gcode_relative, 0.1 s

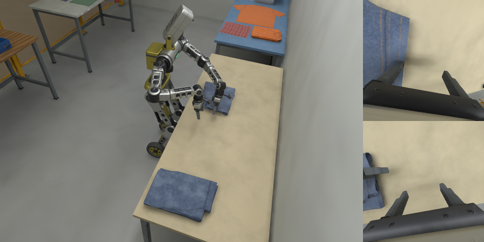R 418 -368 957, 19 0 -98, -2 -100 0, 80. L 504 -192 857, -1 -37 -93, -1 -93 37, 100. Base. Camera 630 -1663 2205, -18 67 -72, 95 30 4

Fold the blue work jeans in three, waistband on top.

T1 G91 G1 X-1.0 Y-0.2 Z-1.0 A0.0 B0.0 C0.0 S72.3
T2 G91 G1 X-0.6 Y1.8 Z9.5 A1.1 B-0.2 C0.0 S88.2
